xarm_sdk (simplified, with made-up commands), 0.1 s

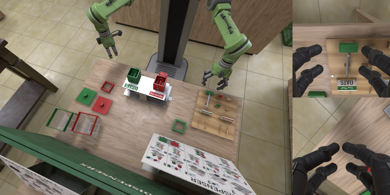R 474 -280 913, 0 1 -100, 71 71 1, 3, tips 18 -10 147, 18 10 147, -18 15 147, -18 -15 147. L 473 341 882, 15 1 -99, 4 100 2, 60, tips 18 38 147, 18 -38 147, -18 -38 147, -18 38 147. Base. Camera 954 142 1575, -37 -17 -91, -34 94 -4
right.set_servo_cartesian([473.8, -279.7, 913.1, 179.6, -0.1, 135.1])
right.set_gripper_position(23)
right.move_thumb(18.4, -9.7, 146.6)
right.move_index(18.4, 9.6, 146.9)
right.move_middle(-18.4, 14.8, 146.6)
right.move_ring(-18.4, -14.7, 146.6)
left.set_servo_cartesian([473.0, 340.8, 882.4, 179.1, 8.5, 177.5])
left.set_gripper_position(403)
left.move_thumb(18.5, 38.1, 147.0)
left.move_index(18.4, -37.6, 146.8)
left.move_middle(-18.4, -37.8, 146.9)
left.move_ring(-18.4, 37.8, 146.6)
base.move(0.0, 0.0, 0.0)

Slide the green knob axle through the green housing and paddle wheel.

right.set_servo_cartesian([473.8, -279.6, 913.1, 179.6, -0.1, 135.1])
right.set_gripper_position(26)
right.move_middle(-18.4, 15.4, 146.1)
right.move_ring(-18.4, -15.4, 146.1)
left.set_servo_cartesian([468.5, 358.8, 858.8, 179.5, 10.0, 179.1])
left.set_gripper_position(402)
left.move_thumb(18.5, 38.0, 147.0)
left.move_index(18.4, -37.3, 146.8)
left.move_middle(-18.4, -38.3, 147.4)
left.move_ring(-18.4, 38.2, 146.1)
base.move(-0.1, 0.0, 0.0)
